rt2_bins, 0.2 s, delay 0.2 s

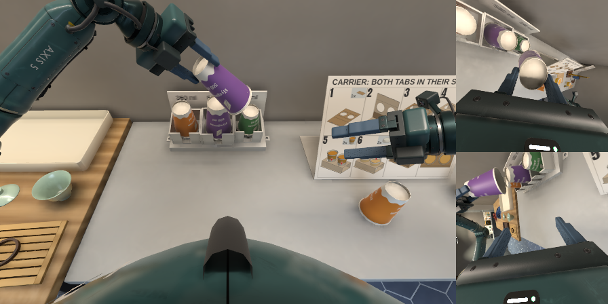R 403 -236 242, 34 77 -53, 16 -61 -78, 92. L 537 52 331, 36 -62 -70, -3 -75 65, 52. Base. Head 0 49. Camera 108 0 553, 66 0 -75, 0 -100 0

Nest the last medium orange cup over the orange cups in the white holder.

0 118 104 117 101 120 128 56 137 124 130 155 125 131 136 128 128 128 128 128
